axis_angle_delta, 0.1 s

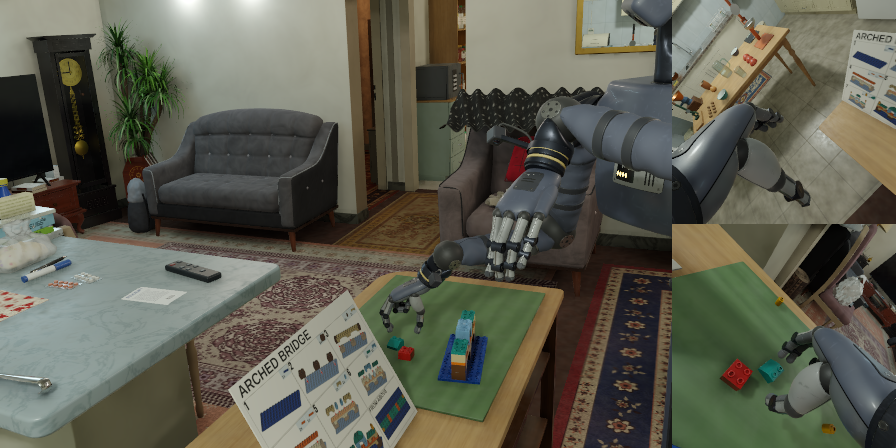R 454 -409 66, 4 -1 -100, 81 -58 4, 52, tips 15 13 124, 24 80 125, 6 81 125, -10 40 66, -22 39 60. L 532 162 445, 0 0 -100, -91 -42 0, 96, tips 15 12 123, 21 -106 124, 4 -106 125, -13 -107 122, -28 -104 102. Base. Camera 1082 935 792, -31 -90 -29, -94 35 -6

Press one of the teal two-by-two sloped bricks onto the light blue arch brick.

right position: 1.0 -0.8 -0.8; rotation: -0.04 0.01 -1.00 14.9; gripper: 5.2; thumb: 0.0 0.0 0.0; index: 0.0 0.0 0.0; middle: 0.0 0.0 0.0; little: 0.0 0.0 0.0
left position: 0.0 0.0 0.0; rotation: 0.20 0.97 -0.11 0.1
base: 0.0 0.0 0.0
